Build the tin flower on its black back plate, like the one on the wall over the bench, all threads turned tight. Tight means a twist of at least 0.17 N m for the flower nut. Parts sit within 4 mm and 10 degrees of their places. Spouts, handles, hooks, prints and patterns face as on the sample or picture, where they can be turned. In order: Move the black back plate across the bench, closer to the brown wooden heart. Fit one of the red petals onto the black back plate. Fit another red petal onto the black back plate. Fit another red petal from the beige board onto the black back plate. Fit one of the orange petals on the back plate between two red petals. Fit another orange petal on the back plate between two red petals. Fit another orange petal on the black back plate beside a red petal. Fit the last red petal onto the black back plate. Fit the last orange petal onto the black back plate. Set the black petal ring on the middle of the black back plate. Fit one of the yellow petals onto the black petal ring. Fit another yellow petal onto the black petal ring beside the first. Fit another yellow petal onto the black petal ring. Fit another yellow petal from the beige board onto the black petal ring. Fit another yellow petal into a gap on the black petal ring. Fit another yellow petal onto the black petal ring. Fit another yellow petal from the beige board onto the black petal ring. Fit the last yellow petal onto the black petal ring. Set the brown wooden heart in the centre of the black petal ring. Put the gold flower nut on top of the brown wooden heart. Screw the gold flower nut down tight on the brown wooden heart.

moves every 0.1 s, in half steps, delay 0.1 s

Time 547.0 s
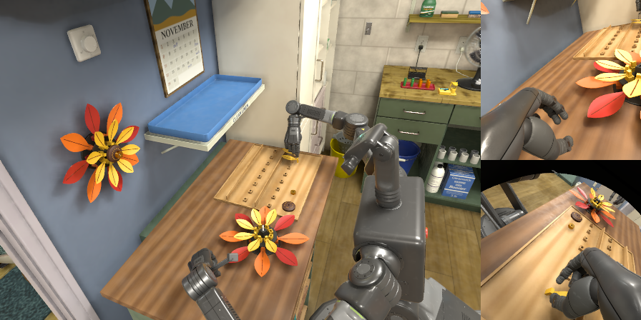C535 R556715569512599500473503404007t515531624i516563626m506544574r490540566l479540559e614670548 L465715408523593530546517413027t515474624i524432626m506433625r490460566l479461560e511699315

hold
hold
hold
R499498496
hold
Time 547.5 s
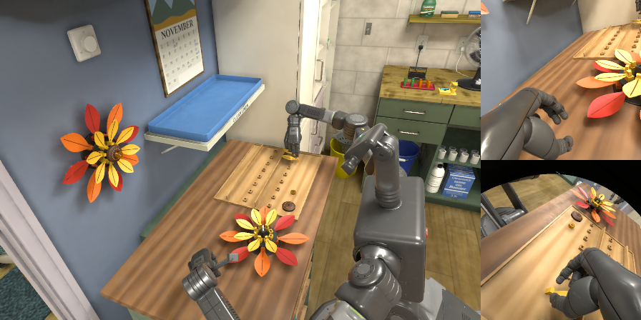C535 R556715569512599500473504404007t515531624i516563626m506544574r490540566l479540559e613670548 L465715408523593530546517413027t515474624i524432626m506433625r490460566l479461560e511699315

hold
R502496496
hold
hold
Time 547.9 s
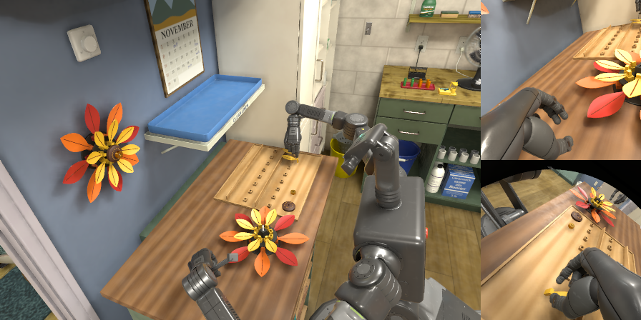C535 R555715568512599500473504404007t515531624i516563626m506544574r490540566l479540559e614670548 L465715408523593530546517413027t515474624i524432626m506433625r490460566l479461560e511699315

R502506499
R502516499
R503522498
R503524498
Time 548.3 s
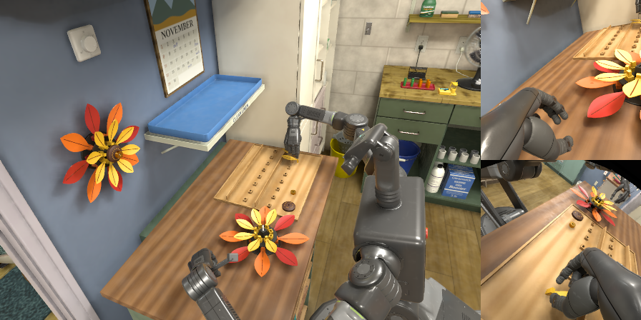C535 R556718568512599500473504404007t515531624i516563626m506544574r490540566l479540559e614671548 L465715408523593530546517413027t515474624i524432626m506433625r490460566l479461560e511699315

R502520499
R502512499
R502504499
R502500499
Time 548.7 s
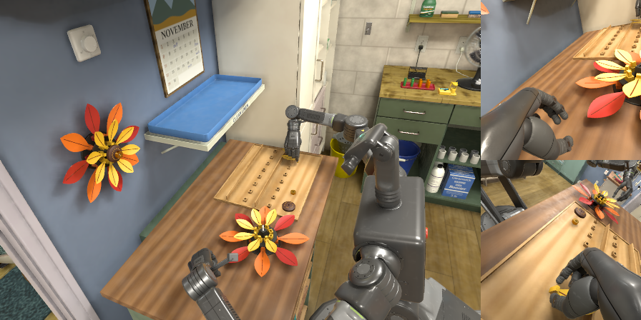C535 R556722568512599500473504404007t515531624i516563626m506544574r490540566l479540559e614672548 L465715408523593530546517413027t515474624i524432626m506433625r490460566l479461560e511699315

hold
Rt500505500i500494500
hold
Rt500505500i500494500
Rt500505500i501493500
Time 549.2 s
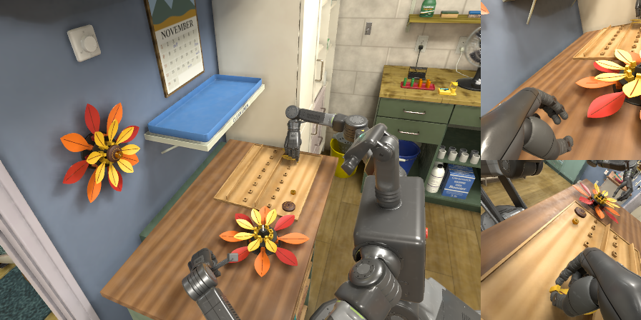C535 R556722568512599500473504404002t515534624i516559626m506544574r490540566l479540559e614672548 L465715408523593530546517413027t515474624i524432626m506433625r490460566l479461560e511699315

Rt500502499i500496499
Rt501506498i502492497m500500499r500500498l500500499
Rt501510496i502489495m500500497r500500497l500500497
Rt502514495
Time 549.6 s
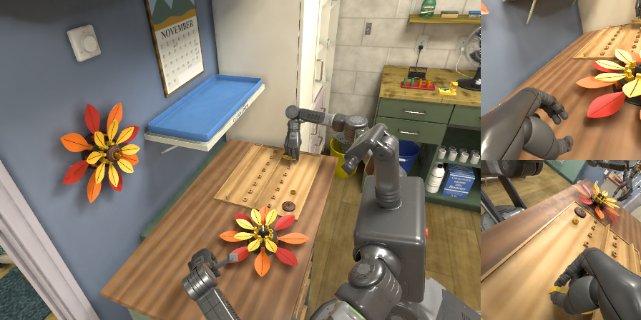C535 R556722568512599500473504404000t515534625i516554626m506544574r490540566l479540559e614672548 L465715407523593530546517413027t515474624i524432626m506433625r490460566l479461560e511699315

Rt502517495i502489495m500500497r500500497l501500498
Ri502486495m500500497r500500497l501501498
Rt501513496m500500497l501501498
Rt502512497m500500497r500500497l500500498
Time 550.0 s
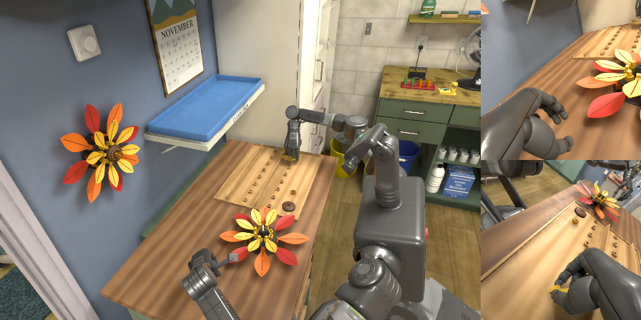C535 R556722568512599500473504404000t515537624i516557626m506544570r490540562l479540556e614672548 L465715408523593530546517413027t515474624i524432626m506433625r490460566l479461560e511699315

Rm500500497l500500498
R502494499t502513496m500500497r500501497l500500498
R502480499
R500464493500502500500m500500497r500501498l500501498
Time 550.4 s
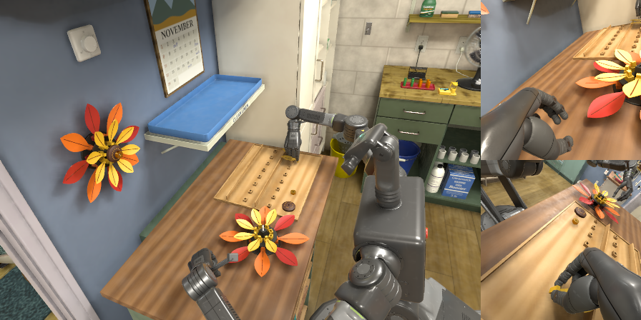C535 R556722568512599500473504404000t515536625i516556626m506544566r490540559l479540553e614672548 L465715408523593530546517413027t515474624i524432626m506433625r490460566l479461560e511699315

R492456469500508500500
R482456443501520502500e533482500
R474462422501536502500m500501499r500501499e552490499
R471470412501550504500e562500499
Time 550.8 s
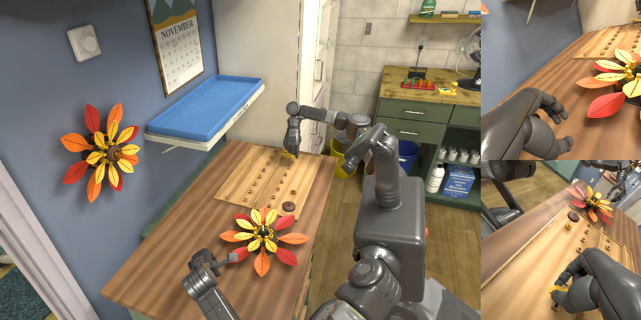C535 R554714563512599500466504406000t515537625i516556626m506544563r490541557l478541551e618670548 L465715408523593530546517413027t515474624i524432626m506433625r490460566l479461560e511699315

R470478407501558504500
R471482409501560504500r499502499
R471486409501560504500
R470486407502560506500
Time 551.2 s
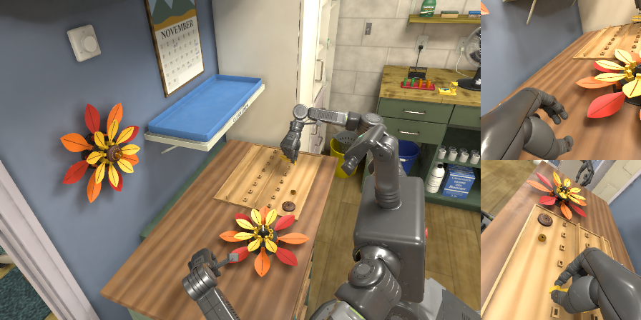C535 R547710544509600497434504425000t515537625i516556626m506545563r490542556l478541551e630671547 L465715407523593530546517413027t515474624i524432626m506433625r490460566l479461560e511699315

R470486407502560506500
R471488409502558503500
R470488407502560503500
R469486408502560503500e471474502
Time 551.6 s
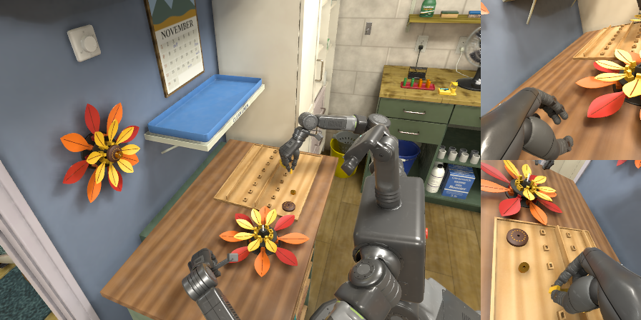C535 R541707526505600497409503459000t515537625i516556626m506545563r490543556l478542551e635672546 L465715408523593530546517413027t515474624i524432626m506433625r490460566l479461560e511699315

R469486406502560503500e451460502
R470486407504560502500e430450503
R470490410503560500500e404440495
R468486411503560500500
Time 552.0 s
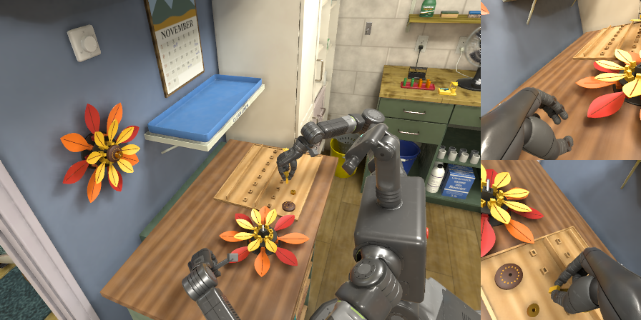C535 R534705506502600498400502500000t515537625i516556626m506545563r490543556l478542551e626664547 L465715407523593530546517413027t515474624i524432626m506433625r490460566l479461560e511699315

R470486410503560500500
R470486407504560502500
R470488407503560500500e351422422
R469488408503560500500e358426401
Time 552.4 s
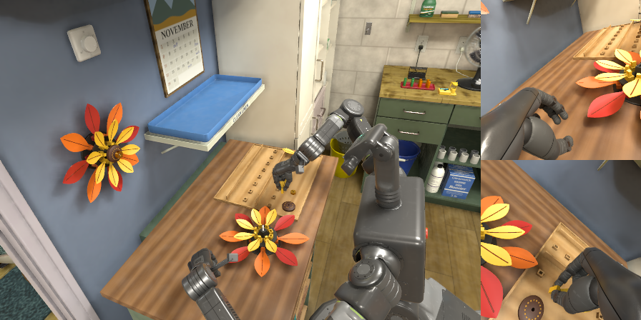C535 R528703488502600500409501542000t515537625i516556626m506545563r490543556l478542551e598649540 L465715407523593530546517413027t515474624i524432626m506433625r490460566l479461560e511699315

R469490408503560498500e367438387
R470490407503558498500
R471494409503558498500
R471500412503556498500e411484375
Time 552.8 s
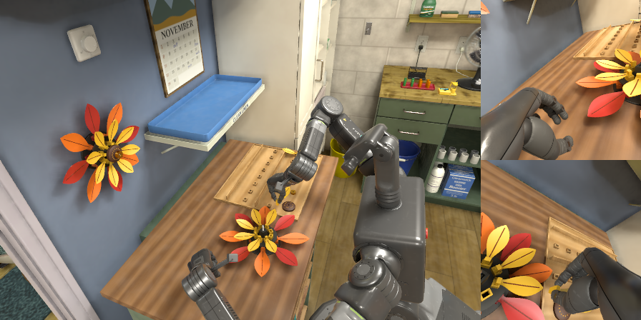C535 R521701469503600502434501576000t515537625i516556626m506545563r490543556l478542551e571636518 L465715407523593530546517413027t515474624i524432626m506433625r490460566l479461560e511699315

R473510415502548499500e433482375
R477520422502538499500e450488387
R484526449500522500500
R492530473498510501500e472524469
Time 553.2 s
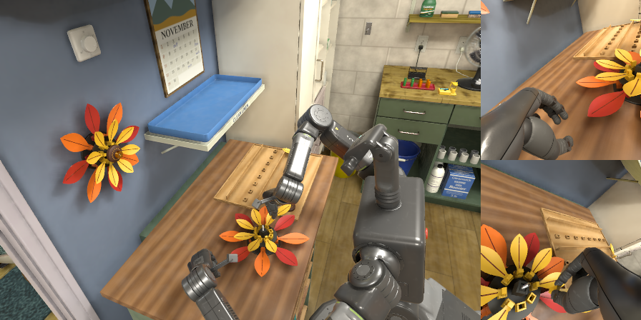C535 R515703451506600503465499593000t515537625i516556626m506545563r490543556l478542551e556632493 L465715407523593530546517413027t515474624i524432626m506433625r490460566l479461560e511699315

R500520493e482524493
hold
R503498500500500500500
hold
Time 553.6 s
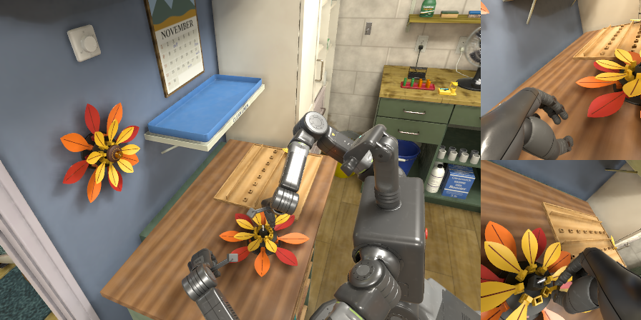C535 R513707447506600502469500595000t515537625i516556626m506545563r490543556l478542551e552636489 L465715408523593530546517413027t515474624i524432626m506433625r490460566l479461560e511700315

Rt503514496
hold
hold
R502500503
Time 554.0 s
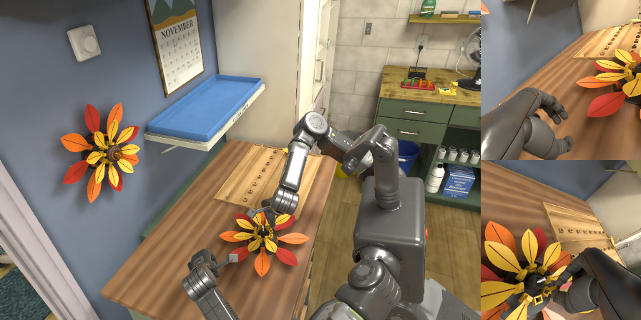C535 R513707447506600502469500595000t515537625i516556626m506545563r490543556l478542551e552636489 L465715407523593530546517413027t515474624i524432626m506433625r490460566l479461560e511699315

R504500505
hold
hold
hold
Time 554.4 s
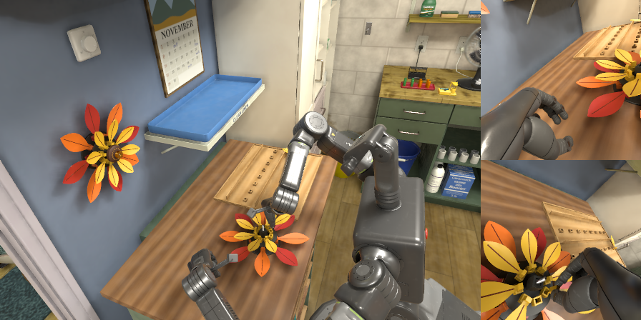C535 R514708448506600502469500595000t515537625i516556626m506545563r490543556l478542551e553636489 L465715407523593530546517413027t515474624i524432626m506433625r490460566l479461560e511699315

R503500500
R501504502498502501500
R501506502497504500500
R502508503
R504508502498502501500
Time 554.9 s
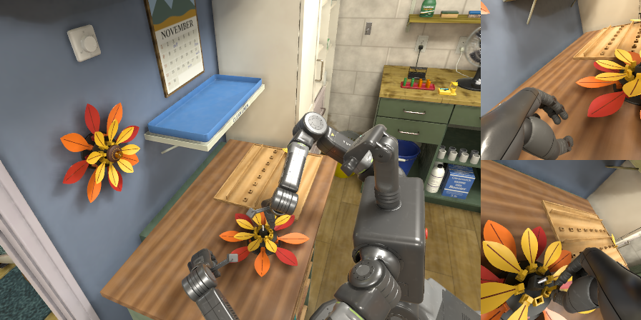C535 R513709448506600501471501596000t515537625i516556626m506545563r490543556l478542551e552637490 L465715407523593530546517413027t515474624i524432626m506433625r490460566l479461560e511699315

R504508502
R503506500
R503506500
R503506500
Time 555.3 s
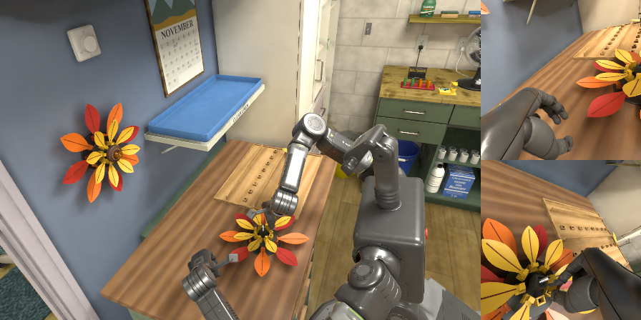C535 R514711448505600500471501596000t515537625i516556626m506545563r490543556l478542551e552638490 L465715407523593530546517413027t515474624i524432626m506433625r490460566l479461560e511699315

R503508500
R503508500
R503508500e491516502
R501508502e491518504
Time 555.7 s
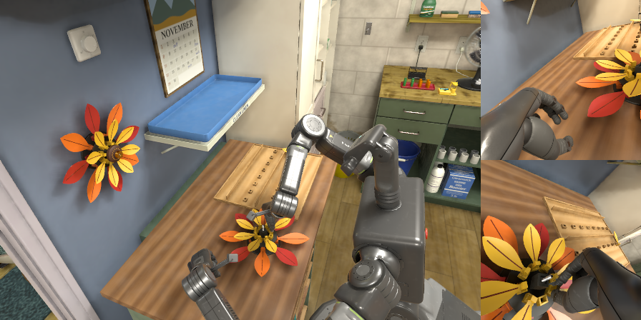C535 R514713448505600500471501596000t515537625i516556626m506545563r490543556l478542551e551639490 L465715407523593530546517413027t515474624i524432626m506433625r490460566l479461560e511699315

R501506502500500500500e494514505
Re496506498
hold
hold
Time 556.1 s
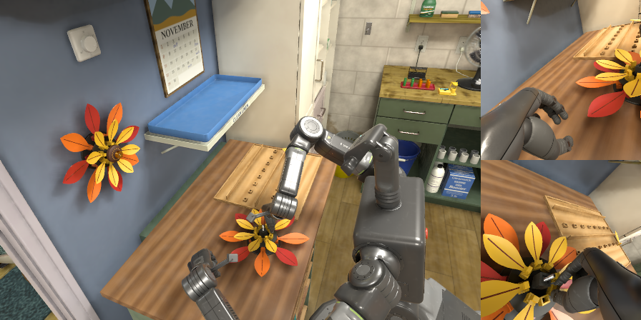C535 R513714448506600500471501596000t515537625i516556626m506545563r490543556l478542551e550641491 L465715407523593530546517413027t515474624i524432626m506433625r490460566l479461560e511699315

hold
hold
Rt501507498i501493498
Rt500501500i500499500
Rt500499500i500501500
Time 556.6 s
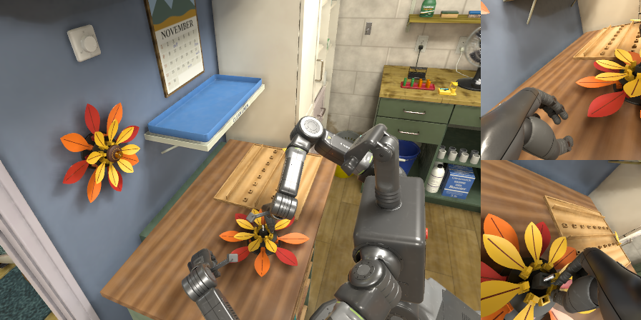C535 R513714448506600500471501596000t515537625i516556626m506545563r490543556l478542551e550641491 L465715407523593530546517413027t515474624i524432626m506433625r490460566l479461560e511699315

Rt500498500i500501500
Rt500498499i500502499
Rt501498500i500503500
Rt500495499i499507499m500499504r500498504l500499502
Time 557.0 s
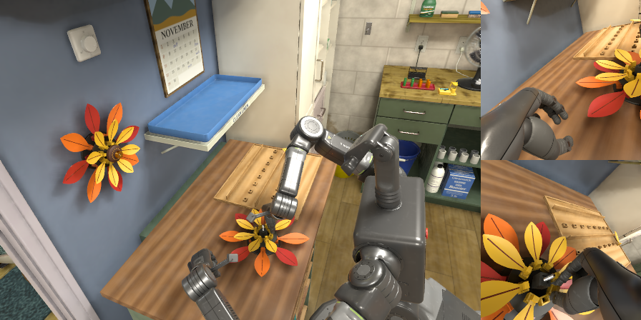C535 R513714448506600501471501596002t515534625i516558626m506545563r490543556l478542551e550641491 L465715407523593530546517413027t515474624i524432626m506433625r490460566l479461560e511699315

Rt500497500r500499503l501498505
Rt500499500i499505499m500499508r500498507l500499504
Rt500501500i499504500m500500505
Rm500501504r500500503l500500502
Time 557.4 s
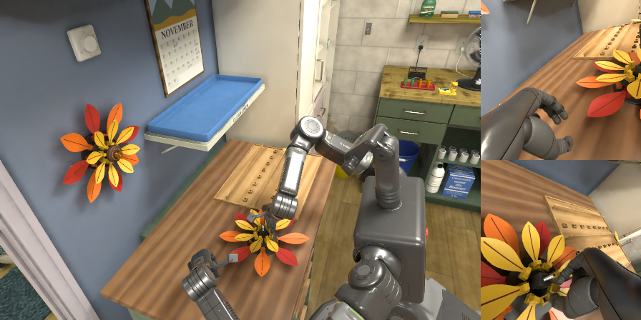C535 R514714448506600501471501596007t515531625i515562625m507544568r490541560l478540555e550641491 L465715407523593530546517413027t515474624i524432626m506433625r490460566l479461560e511699315

Rm500500502r500500502
Rm500500502r500500502l501500502
Rm500500502
R502488503i499503501m500500502r500500502l500500502
R502472503l500500501
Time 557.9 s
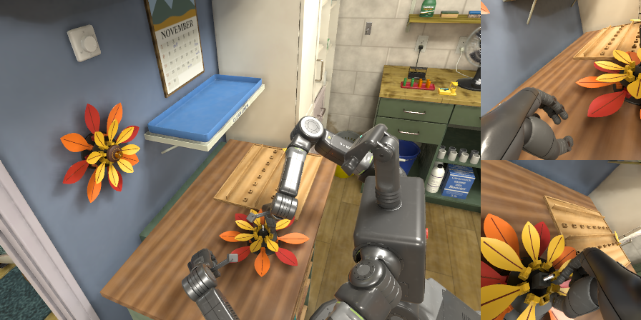C535 R514714448506600501471501596007t515531625i515563625m507544573r490540565l478540558e550641490 L465715407523593530546517413027t515474624i524432626m506433625r490460566l479461560e511699315

R507464520500502500500t500499500e520472510
R519466548500504500500i500498500l501499501e538458527
R529474581500508497500e548464554
R537484605500512497500e552482576
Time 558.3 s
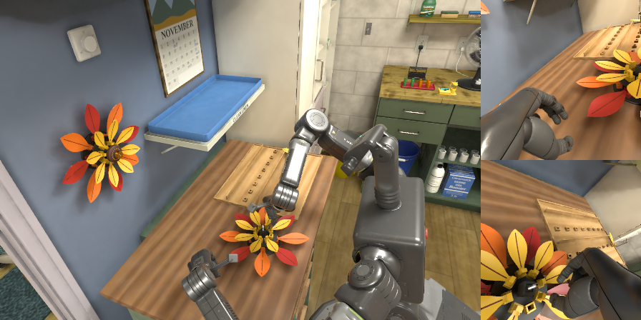C535 R516708454506600501473501596008t515531625i515564626m507544574r490540566l478539559e554636493 L465715407523592530546517413027t515474624i524432626m506433625r490460566l479461560e511699315

R541494617502516496500i500499500e560480573
R541500622502518496500e566480568
R540500620504520495500e566490568
R540502620504520495500e564506572
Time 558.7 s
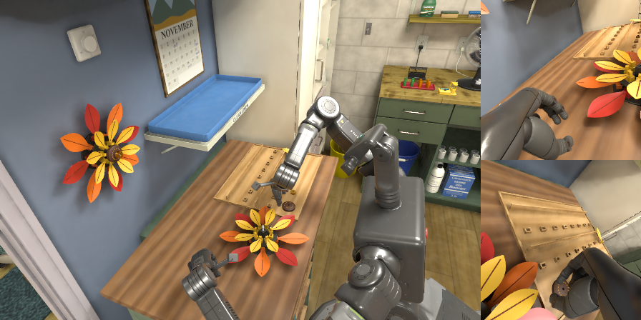C535 R523707479508600500485501599008t515531625i515563626m507544574r490540567l479539560e567631509 L465715407523593530546517413027t515474624i524432626m506433625r490460566l479461560e511699315

R541504622502518496500e567514570
R541502622502518496500e570518567
R541502622501518494500e571522562
R543502623501518494500
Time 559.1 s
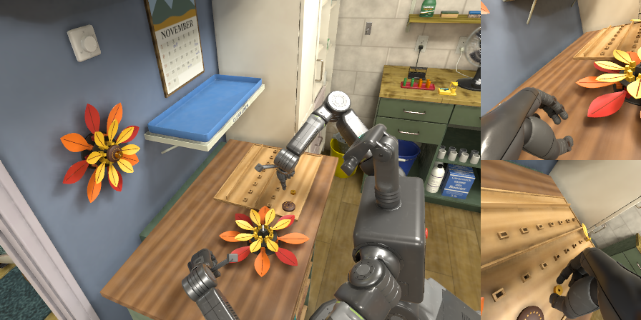C535 R532708504512599500498500600008t515531625i515563626m507544574r490540567l479539560e582633524 L465715407523593530546517413027t515474624i524432626m506433625r490460566l479461560e511699315

R541504622502518496500
R541504622504520495500
R541504622504520495500
R543504623502518496500
